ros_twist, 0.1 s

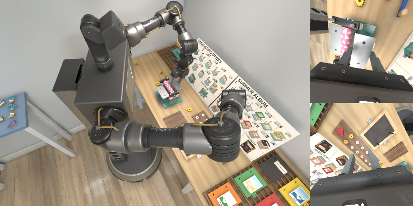R 571 -157 211, 0 0 -100, -99 12 0, 40. L 396 248 132, -24 -11 -97, 88 39 -26, 53. Base. Camera 250 -495 1027, -1 54 -84, 100 -4 -4

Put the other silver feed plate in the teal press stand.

right_twist: {linear: {x: 0.000, y: 0.000, z: 0.000}, angular: {x: 0.00, y: 0.00, z: 0.00}}
right_gripper: {position: 0.040}
left_twist: {linear: {x: 0.000, y: -0.010, z: -0.030}, angular: {x: 0.00, y: 0.00, z: 0.00}}
left_gripper: {position: 0.043}
cmd_vel: {linear: {x: 0.000, y: 0.000}, angular: {z: 0.00}}
